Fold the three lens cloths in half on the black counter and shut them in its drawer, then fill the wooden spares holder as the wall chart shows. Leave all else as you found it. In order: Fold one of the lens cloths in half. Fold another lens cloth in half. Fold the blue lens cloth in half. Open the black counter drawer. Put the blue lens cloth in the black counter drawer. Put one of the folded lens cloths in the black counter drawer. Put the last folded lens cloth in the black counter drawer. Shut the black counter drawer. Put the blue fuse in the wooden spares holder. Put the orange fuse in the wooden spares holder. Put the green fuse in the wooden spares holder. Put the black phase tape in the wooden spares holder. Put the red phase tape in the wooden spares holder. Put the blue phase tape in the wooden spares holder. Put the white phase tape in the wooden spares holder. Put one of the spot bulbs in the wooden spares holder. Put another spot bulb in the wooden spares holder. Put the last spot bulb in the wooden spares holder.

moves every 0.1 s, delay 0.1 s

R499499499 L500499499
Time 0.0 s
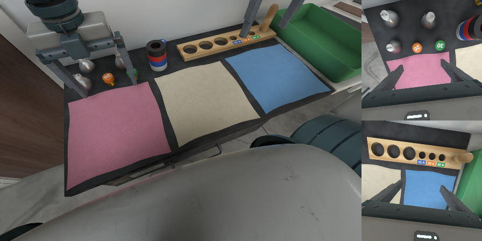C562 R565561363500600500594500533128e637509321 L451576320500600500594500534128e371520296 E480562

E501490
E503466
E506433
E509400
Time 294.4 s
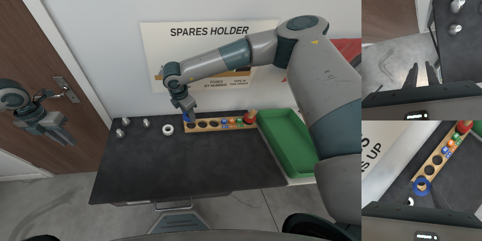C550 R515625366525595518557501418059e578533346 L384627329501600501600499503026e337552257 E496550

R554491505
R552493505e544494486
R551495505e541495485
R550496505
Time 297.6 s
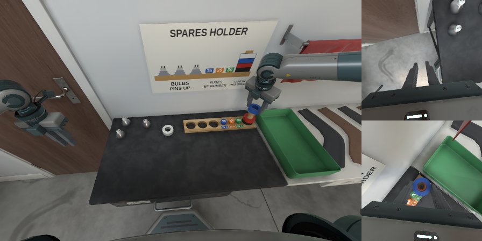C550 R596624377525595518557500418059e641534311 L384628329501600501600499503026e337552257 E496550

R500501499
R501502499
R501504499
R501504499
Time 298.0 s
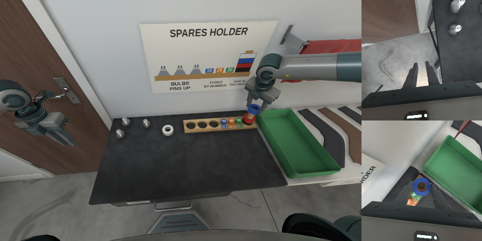C550 R596625377525595518557500418059e641534312 L384628329501600501600499503026e337552257 E496550

hold
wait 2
R500500499
R500501499
R500503499
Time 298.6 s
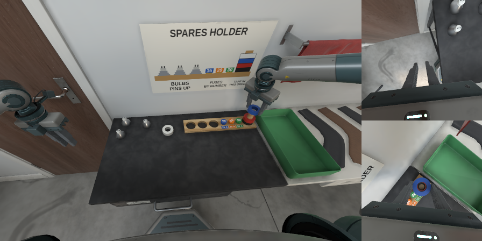C550 R596626377525595518557500418059e641535312 L384628329501600501600499503026e337552257 E496550

R500505499
R500506499
R500506499
R501505499
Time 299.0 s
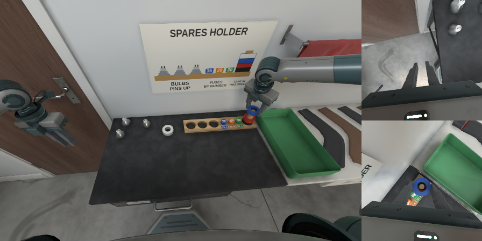C550 R596627377525595518557500418059e640536312 L384628329501600501600499503026e337552257 E496550

R501505499
R501505499
R500505499
R500505499
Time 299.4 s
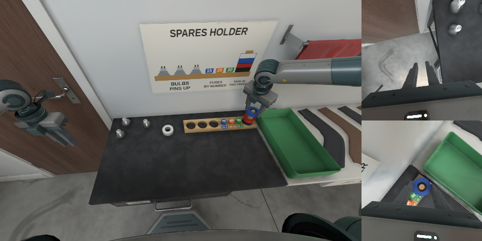C550 R596630377525595518557500418059e640537312 L384628329501600501600499503026e337552257 E496550

R500505499
R500506499
R500506499
R500506499
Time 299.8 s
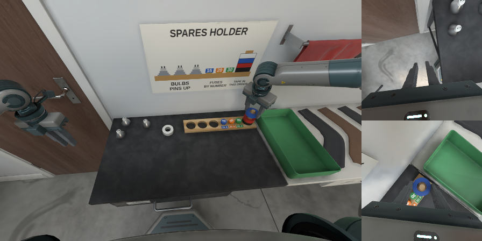C550 R596632377525595518557500418059e640538313 L384628329501600501600499503026e337552257 E496550

R501505499
R501505499
R500505499
R500505499
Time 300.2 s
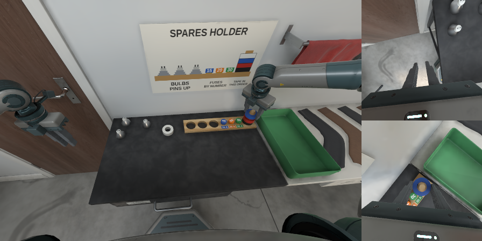C550 R596634377525595518557500418059e640539313 L384628329501600501600499503026e337552257 E496550

R500505499
R500505499
R500506499
R500505499
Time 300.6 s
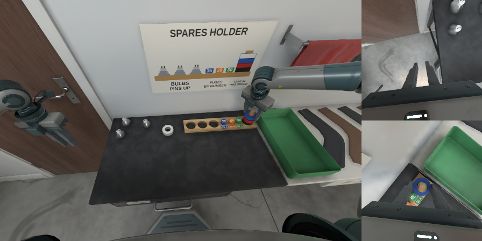C550 R596636377525595518557500418059e640540314 L384628329501600501600499503026e337552257 E496550

R500503499
R500499499
hold
hold
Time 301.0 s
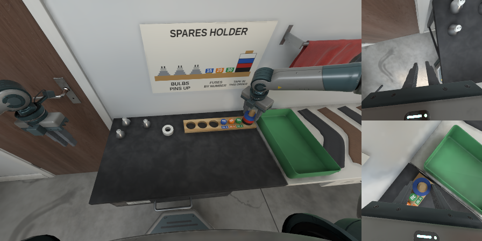C550 R596637377525595518557500418059e639540314 L384628329501600501600499503026e337552257 E496550

hold
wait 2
R501499499500500500519
hold
hold
